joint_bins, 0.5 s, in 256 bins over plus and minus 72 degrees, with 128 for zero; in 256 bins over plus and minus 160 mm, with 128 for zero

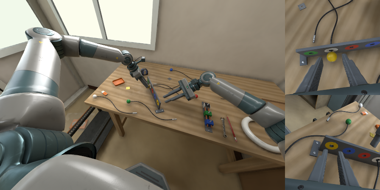R joints 72 25 -77 85 -61 67 -85, 581 58 73, -32 71 -62, 77 58 26, 26. L joints 108 51 -123 104 -79 39 -8, 669 241 76, 30 -40 -87, -80 -60 0, 50. Torso joints 631. Camera 130 33 557, 63 28 -72, 40 -92 0

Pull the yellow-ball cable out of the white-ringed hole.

128 128 128 128 128 128 128 52 124 125 128 125 127 125 129 96 128
